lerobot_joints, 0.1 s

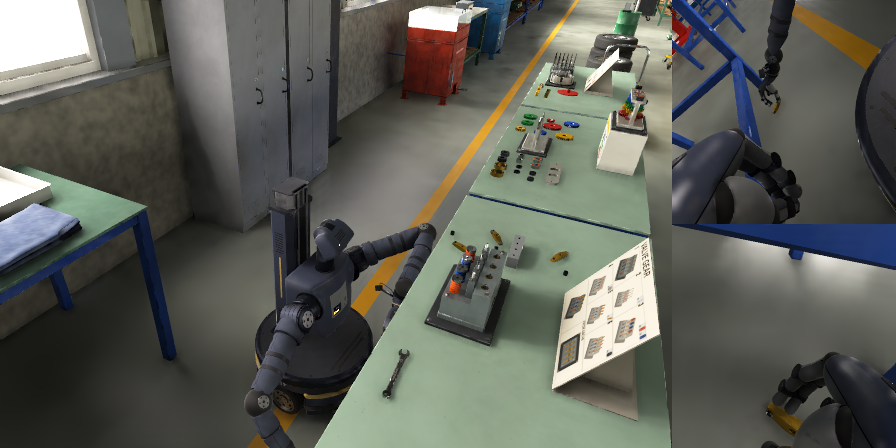R joints 21 71 -63 69 98 -4 18, 481 -550 71, 19 30 -94, 88 -47 3, 33, tips 15 23 125, 24 71 125, 6 71 126, -10 41 66, -21 39 60. L joints 117 41 -113 133 100 -37 4, 340 28 405, 0 0 -100, -11 99 0, 0, tips 15 -43 124, 24 -52 125, 6 -51 125, -10 -41 60, -21 -40 55. Torso joints 73. Base. Camera 865 -1315 1823, -43 73 -53, 85 52 3
{"right_j1.pos": 21.4, "right_j2.pos": 70.8, "right_j3.pos": -63.1, "right_j4.pos": 69.0, "right_j5.pos": 97.6, "right_j6.pos": -3.8, "right_j7.pos": 17.6, "right_grip.pos": 34, "right_thumb_x.pos": 15.2, "right_thumb_y.pos": 23.0, "right_thumb_z.pos": 124.6, "right_index_x.pos": 23.8, "right_index_y.pos": 70.6, "right_index_z.pos": 125.2, "right_middle_x.pos": 6.1, "right_middle_y.pos": 71.1, "right_middle_z.pos": 125.7, "right_ring_x.pos": -9.7, "right_ring_y.pos": 40.7, "right_ring_z.pos": 65.9, "right_little_x.pos": -21.5, "right_little_y.pos": 39.0, "right_little_z.pos": 59.6, "left_j1.pos": 117.2, "left_j2.pos": 41.3, "left_j3.pos": -113.0, "left_j4.pos": 133.3, "left_j5.pos": 99.9, "left_j6.pos": -36.6, "left_j7.pos": 3.8, "left_grip.pos": 0, "left_thumb_x.pos": 15.4, "left_thumb_y.pos": -42.7, "left_thumb_z.pos": 124.4, "left_index_x.pos": 23.8, "left_index_y.pos": -52.1, "left_index_z.pos": 124.9, "left_middle_x.pos": 6.3, "left_middle_y.pos": -50.7, "left_middle_z.pos": 125.5, "left_ring_x.pos": -9.5, "left_ring_y.pos": -41.5, "left_ring_z.pos": 60.3, "left_little_x.pos": -21.3, "left_little_y.pos": -40.3, "left_little_z.pos": 55.1, "t1.pos": 73.2, "forward.pos": 0.0, "left.pos": 0.0, "turn_left.pos": 0.0}

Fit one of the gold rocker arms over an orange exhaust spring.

{"right_j1.pos": 26.2, "right_j2.pos": 69.4, "right_j3.pos": -67.7, "right_j4.pos": 64.2, "right_j5.pos": 94.6, "right_j6.pos": -4.9, "right_j7.pos": 24.7, "right_grip.pos": 34, "right_thumb_x.pos": 15.2, "right_thumb_y.pos": 23.1, "right_thumb_z.pos": 124.6, "right_index_x.pos": 23.8, "right_index_y.pos": 70.6, "right_index_z.pos": 125.2, "right_middle_x.pos": 6.1, "right_middle_y.pos": 71.1, "right_middle_z.pos": 125.8, "right_ring_x.pos": -9.6, "right_ring_y.pos": 40.3, "right_ring_z.pos": 65.6, "right_little_x.pos": -21.3, "right_little_y.pos": 39.0, "right_little_z.pos": 59.8, "left_j1.pos": 117.2, "left_j2.pos": 41.3, "left_j3.pos": -113.0, "left_j4.pos": 133.3, "left_j5.pos": 100.0, "left_j6.pos": -36.6, "left_j7.pos": 3.7, "left_grip.pos": 0, "left_thumb_x.pos": 16.0, "left_thumb_y.pos": -45.7, "left_thumb_z.pos": 123.2, "left_index_x.pos": 23.3, "left_index_y.pos": -50.4, "left_index_z.pos": 124.3, "left_middle_x.pos": 6.0, "left_middle_y.pos": -48.3, "left_middle_z.pos": 124.3, "left_ring_x.pos": -9.6, "left_ring_y.pos": -41.6, "left_ring_z.pos": 60.1, "left_little_x.pos": -21.0, "left_little_y.pos": -40.3, "left_little_z.pos": 55.3, "t1.pos": 73.2, "forward.pos": 0.0, "left.pos": 0.0, "turn_left.pos": 0.0}
